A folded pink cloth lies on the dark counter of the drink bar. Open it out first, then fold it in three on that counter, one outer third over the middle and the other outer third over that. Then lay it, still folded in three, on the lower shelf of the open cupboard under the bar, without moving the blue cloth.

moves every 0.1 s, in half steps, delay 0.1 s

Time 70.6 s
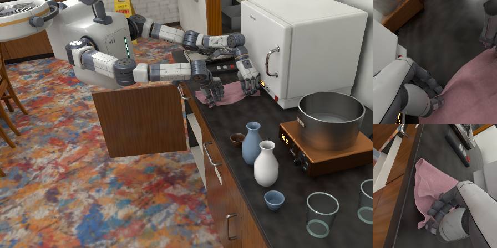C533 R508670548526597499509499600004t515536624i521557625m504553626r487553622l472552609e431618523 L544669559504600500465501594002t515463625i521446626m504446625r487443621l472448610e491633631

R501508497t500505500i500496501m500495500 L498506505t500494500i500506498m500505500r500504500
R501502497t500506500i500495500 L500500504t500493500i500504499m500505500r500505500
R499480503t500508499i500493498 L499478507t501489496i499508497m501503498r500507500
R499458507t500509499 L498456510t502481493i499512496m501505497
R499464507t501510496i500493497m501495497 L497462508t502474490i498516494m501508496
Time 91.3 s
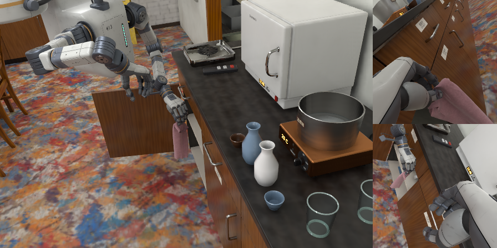C533 R444627494500600500554500584030t515524624i521569626m504569625r487569622l473572610e374590496 L465712577521591465453541578000t517451624i521435625m503442626r487444622l473442610e438653677

R500510500e500510500 L500510500e500510500
R500516500e500518500 L500516500e503518501
R500522500e500524500 L500522500e503524501
R500526500e500528500 L500528500e500528500
R500534500e500534500 L500534500e500534500
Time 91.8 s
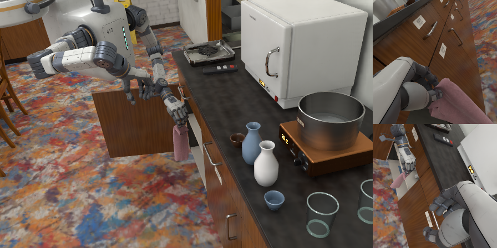C533 R444631494500600500554500584030t515524624i521569626m504569625r487569622l473572610e374593496 L465716577521591465453541578000t517451624i521435625m503442626r487444622l473442610e438656677

R500540500e500538500 L500540500e500538500
R500546500e500542500 L500546500e497542499
R500550500e498544501 L500550500e492544497
R500548500e500544500 L501548502e495544498
R500544500e500542500 L500542500e498542501
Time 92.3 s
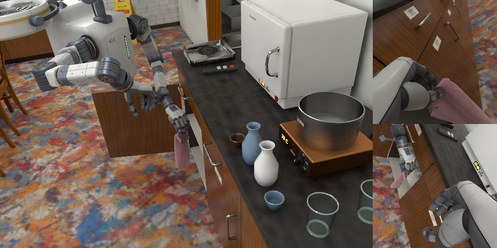C533 R444643494500600500554500584030t515524624i521569626m504569625r487569622l473572610e374604496 L465728577521591465453541578000t517451624i521435625m503442626r487444622l473442610e437667677

R500540500e500542500 L500540500e501542502
R500542500e500544500 L499542498e500542500
R500538500e500540500 L500538500e503540501
R500544500e500542500 L500542500e500542500
R500540500e500542500 L500542500e500542500
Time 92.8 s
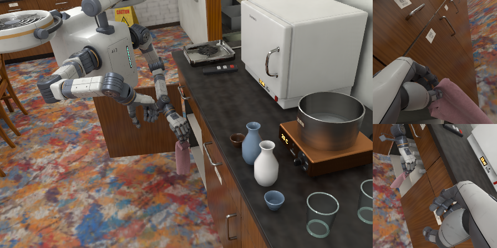C533 R444655494500600500554500584030t515524624i521569626m504569625r487569622l473572610e374616496 L466740577521591465453541578000t517451624i521435625m503442626r487444622l473442610e437679677

R500540500e500540500 L500540500e500540500
R500540500e500540500 L500538500e500540500
R500542500e500542500 L500542500e500542500
R500540500e500542500 L500540500e500542500
R500542500e500542500 L500542500e500542500
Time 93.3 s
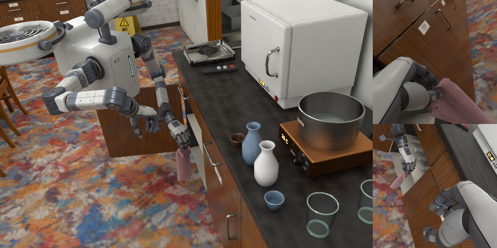C533 R444666494500600500554500584030t515524624i521569626m504569625r487569622l473572610e374627496 L466751577521591465453541578000t517451624i521435625m503442626r487444622l473442610e437690677

R500542500e500540500 L500542500e500540500
R500540500e500540500 L500540500e500540500
R500538500e500540500 L500538500e502540499
R500538500e500540500 L500538500e503540501
R500542500e500542500 L500542500e500542500
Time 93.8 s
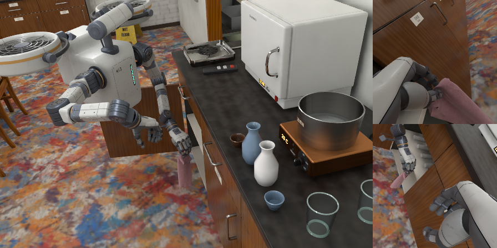C533 R444677494500600500554500584030t515524624i521569626m504569625r487569622l473572610e374639496 L466762577521591465453541578000t517451624i521435625m503442626r487444622l473442610e437701677

R500542500e500542500 L500542500e500542500
R500540500e500540500 L498540501e500540500
R500542500e500542500 L500542500e500542500
R500542500e500542500 L500542500e500542500
R500542500e500542500 L500542500e500542500
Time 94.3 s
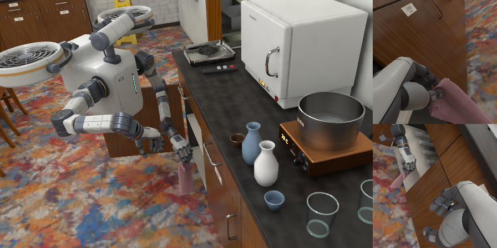C533 R444689494500600500554500584030t515524624i521569626m504569625r487569622l473572610e374650496 L466774577521591465453541578000t517451624i521435625m503442626r487444622l473442610e437713677

R500542500e500542500 L500542500e500542500
R500540500e500542500 L500540500e500542500
R500540500e500540500 L500540500e500540500
R500540500e500540500 L500540500e500540500
R500540500e500540500 L500540500e500540500
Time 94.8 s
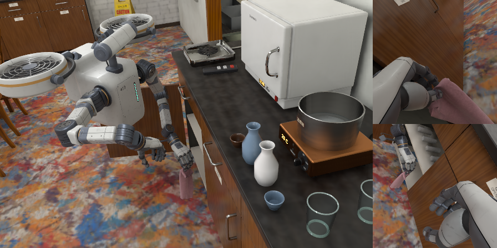C533 R444700494500600500554500584030t515524624i521569626m504569625r487569622l473572610e374661496 L466785577521591465453541578000t517451624i521435625m503442626r487444622l473442610e437724677

R500540500e500540500 L500538500e502540499
R500540500e500540500 L500540500e500540500
R500542500e500540500 L500542500e500542500
R500542500e500542500 L500542500e500542500
R500540500e500542500 L500542500e500540500
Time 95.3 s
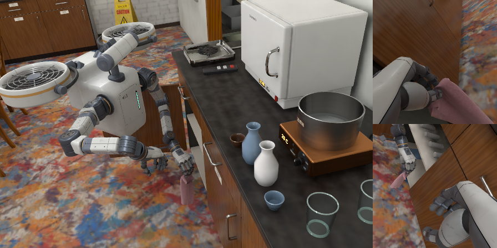C533 R444712494500600500554500584030t515524624i521569626m504569625r487569622l473572610e374673496 L466797577521591465453541578000t517451624i521435625m503442626r487444622l473442610e437736677

R500538500e500540500 L500540500e500538500
R500538500e500538500 L500538500e500538500
R500538500e500538500 L500536500e501538502
R500534500e500538500 L500534500e503538503
R500526500e502536499 L498526501e509536505
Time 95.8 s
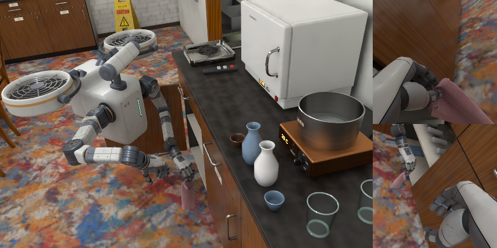C533 R444722494500600500554500584030t515524624i521569626m504569625r487569622l473572610e374684496 L466807577521591465453541578000t517451624i521435625m503442626r487444622l473442610e437746677

R500520500e500526500 L500520500e506526504
R500514500e500514500 L500514500e503516501
R500508500 L500508500
hold
hold
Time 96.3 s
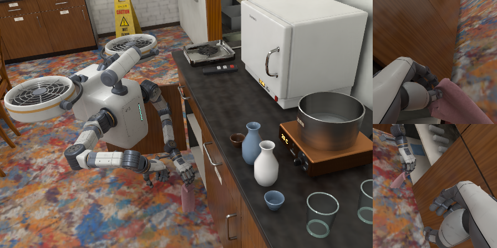C533 R444726494500600500554500584030t515524624i521569626m504569625r487569622l473572610e374690496 L465811577521591465453541578000t517451624i521435625m503442626r487444622l473442610e438753678

hold
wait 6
L501500508498496496500
L501500519498488494500
L501502530494482492500
L503502538493476488500
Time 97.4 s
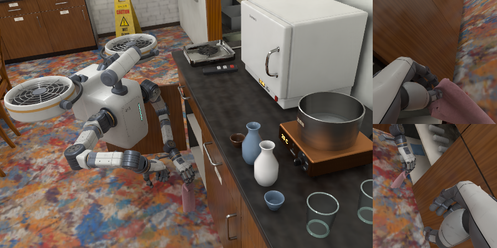C533 R444726494500600500554500584030t515524624i521569626m504569625r487569622l473572610e374689496 L466811579524590465450543576000t517451624i521435625m503442626r487444622l473442610e434753678

L504504546493472488500
L505504548493472488500
L505502548494472485500
L506500547493470483500
L506500545492470486500
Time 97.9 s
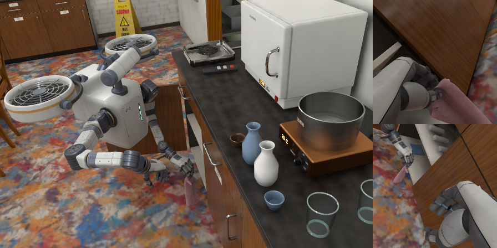C533 R444726494500600500554500584030t515524624i521569626m504569625r487569622l473572610e374689496 L468812591543584468438553558000t517451624i521435625m503442626r487444622l473442610e414751679

L506500545492470486500
L504500546492470486500
L506502545492472486500
L506502545492472486500
L508502544492470486500
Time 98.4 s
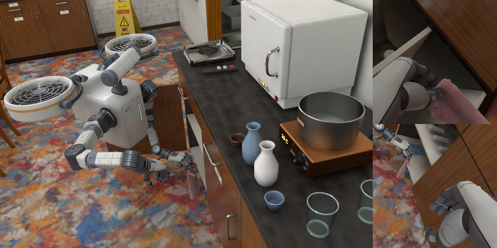C533 R444726494500600500554500584030t515524624i521569626m504569625r487569622l473572610e374689496 L470812604561575476433566534000t517451624i521435625m503442626r487444622l473442610e410750678

L508502546492470486500
L513502542493470488500
L523502536494472490500
L535504533497474493500
L552506526498478496500
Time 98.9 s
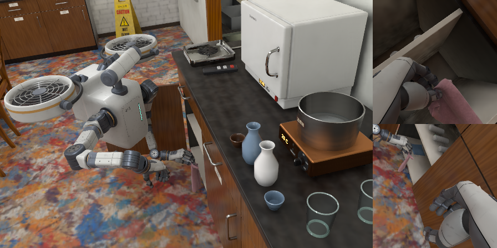C533 R444726494500600500554500584030t515524624i521569626m504569625r487569622l473572610e374689496 L474812616574566489435575510000t517451624i521436625m503442626r487444622l473442610e407753673

L564508519500480500500
L570508517501482502500
L573508515501482502500
L575508514501482502500
L573508513498482501500
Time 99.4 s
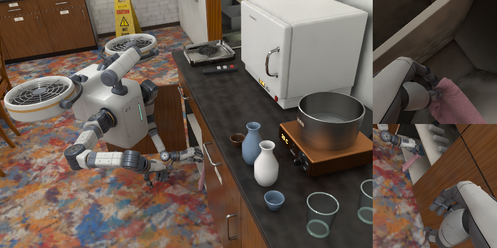C533 R444726494500600500554500584030t515524624i521569626m504569625r487569622l473572610e374689496 L492814623575566503435576498000t517451624i521436625m503442626r487444622l473442610e413757667

L570508512498482501500e546516475
L564506513501484502500
L554504510501486502500
L537504506501490502500
L519502505
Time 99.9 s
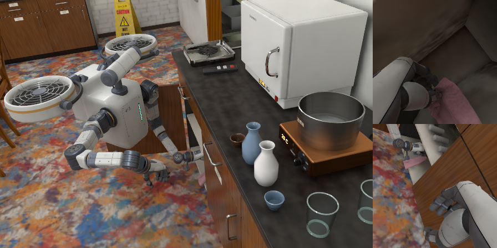C533 R444726494500600500554500584030t515524624i521569626m504569625r487569622l473572610e374690496 L510816626573567514435575487000t517451624i521436625m503442626r487444622l473442610e424762659

hold
hold
hold
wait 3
R500502500
R500508500e500508500 Le497506503
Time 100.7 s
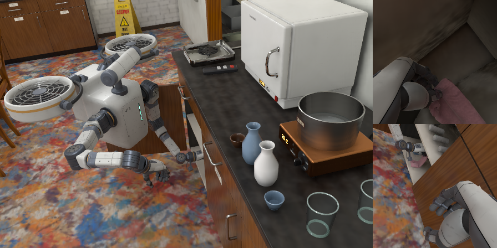C533 R444726494500600500554500584030t515524624i521569626m504569625r487569622l473572610e374690496 L512816627573567516435574486000t517451624i521436625m503442626r487444622l473442610e425762658

R500516500e500518500 L499498498e492514508
R500522500e500524500 Le490520513
R500528500e500530500 Le488526514
R500534500e500534500 Le486530514
R500536500e500538500 L501500497e486532514
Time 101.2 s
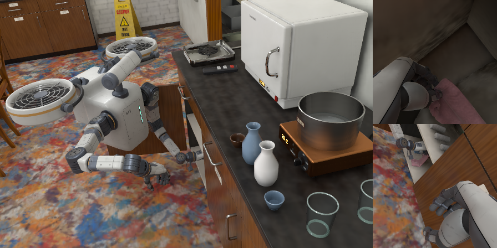C533 R444731494500600500554500584030t515524624i521569626m504569625r487569622l473572610e374695496 L512816627573567516434574486000t517451624i521436625m503442626r487444622l473442610e423766661

R500538500e500538500 Le488534514
R500538500e500538500 Le488534514
R500536500e500536500 Le488532512
R500532500e500532500 L499500498e491528510
R500526500e500528500 Le494524507
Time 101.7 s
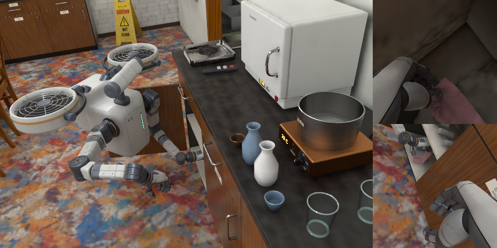C533 R444742494500600500554500584030t515524624i521569626m504569625r487569622l473572610e374705496 L512816627572567516434574486000t517451624i521436625m503442626r487444622l473442610e419775664

R500518500e500520500 Le495518504
R500514500e500512500 L502502499
hold
L500500500
R500500500
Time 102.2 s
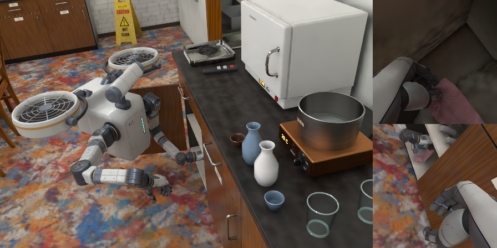C533 R444746494500600500554500584030t515524624i521569626m504569625r487569622l473572610e374710496 L512816627573567516435574486000t517451624i521436625m503442626r487444622l473442610e418779665

hold
hold
L510510502498500501500
L522518506
L534528510499500503500
L544536512500500504500
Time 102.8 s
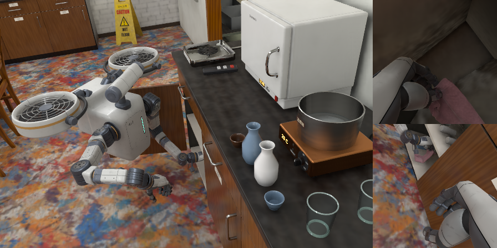C533 R444746494500600500554500584030t515524624i521569626m504569625r487569622l473572610e374710496 L515819628572567516434574486000t517451624i521436625m503442626r487444622l473442610e420779665

L551540514500500504500
L554542516498500505500
L553542517498498505500
L549538514498498505500
L547536513498500505500
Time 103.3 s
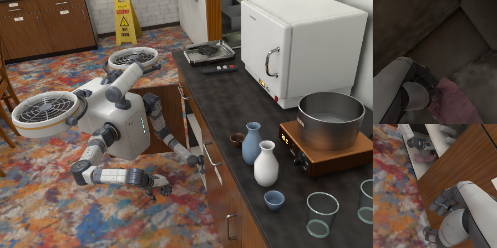C533 R444746494500600500554500584030t515524624i521569626m504569625r487569622l473572610e374710496 L529831631569571515431571485000t517451624i521436625m503442626r487444622l473442610e432781661

L542532513500500504500
L540528512500500504500
L534522510498500505500
L532520509
L529518507500500504500
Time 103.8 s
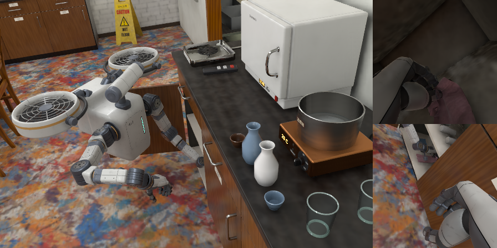C533 R444746494500600500554500584030t515524624i521569626m504569625r487569622l473572610e374710496 L540839634566574514428567484000t517451624i521436625m503442626r487444622l473442610e444781656

L523514508
L516510507499498503500
L508506503
hold
hold
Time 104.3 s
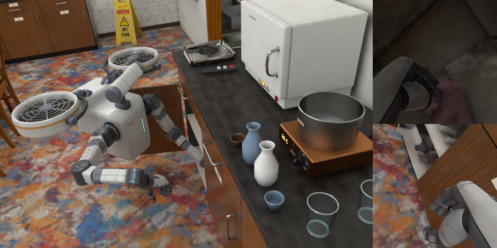C533 R444746494500600500554500584030t515524624i521569626m504569625r487569622l473572610e374710496 L545842636564575514427566484000t517451624i521436625m503442626r487444622l473442610e450779652

hold
L502500499t500486493i499508497m501506497r500499500l500499500
Lt499502499i500502499m501498499r500493500l499493500
L504498498t499520501i500495500m501490499r500488500l500490500
L504496500t499524501i500492501m500487500r501491499l500487500
L505496502t499526501m500488500r500490500l500489500
L503494501t499514500m500494500
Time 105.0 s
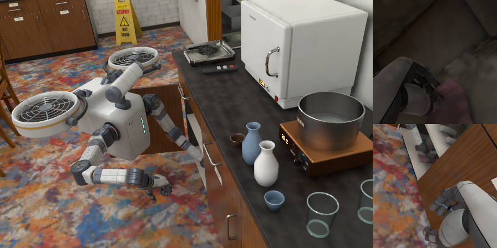C533 R444746494500600500554500584030t515524624i521569626m504569625r487569622l473572610e374710496 L546841635564575514427566484017t516465624i521432625m504434625r488434622l472432610e451779652

L502482499t499505500i500499500
L500472500r500498500
L495464498500502500500
L485458495
L465458493
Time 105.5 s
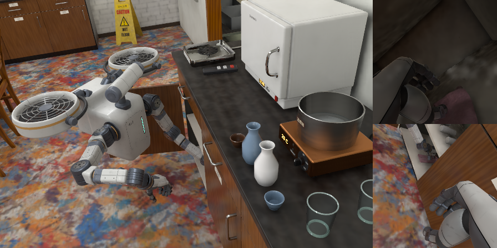C533 R444746494500600500554500584030t515524624i521569626m504569625r487569622l473572610e374710496 L546836635564575514426566484035t515478624i521428625m504428625r488428622l472425610e447780656

L442462490
L420468485501500497500
L408472482
L401474480501502497500
L399474481501502497500
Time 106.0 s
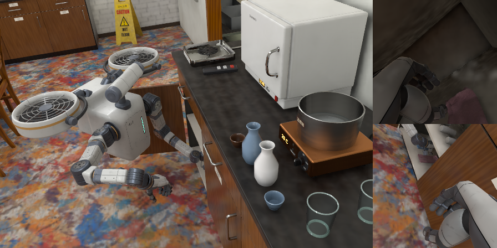C533 R444746494500600500554500584030t515524624i521569626m504569625r487569622l473572610e374710496 L528825633565575514427566484035t515478624i521428625m504428625r488428622l472425610e430780663

L402474482501500497500
L408476482501500497500
L424480484
L442484490
L470492495
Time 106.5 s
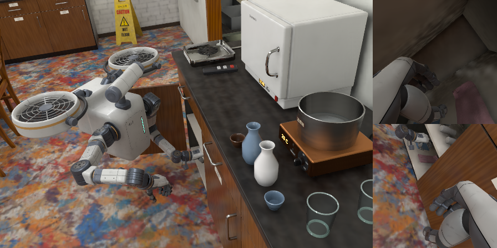C533 R444746494500600500554500584030t515524624i521569626m504569625r487569622l473572610e374710496 L503818629566573515428568484035t515478624i521428625m504428625r488428622l472425610e411776668

hold
hold
hold
hold
L494502492499508498500
L486504482499514498500
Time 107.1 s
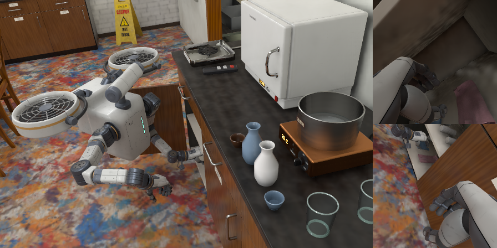C533 R444746494500600500554500584030t515524624i521569626m504569625r487569622l473572610e374710496 L499817628566573515428568484035t515478624i521428625m504428625r488428622l472425610e408775668

L477506475502520499500
L472506468500528500500
L470508465500530500500
L469508463499530498500
L469508463499532498500
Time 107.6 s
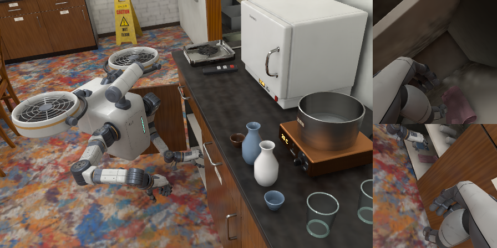C533 R444746494500600500554500584030t515524624i521569626m504569625r487569622l473572610e374710496 L493818620569572501428569500035t515478624i521428625m504428625r488428622l472425610e408773674

L469508463500532500500
L469508463500532500500
L469508463499530498500
L470508465499530498500
L473506466500528500500
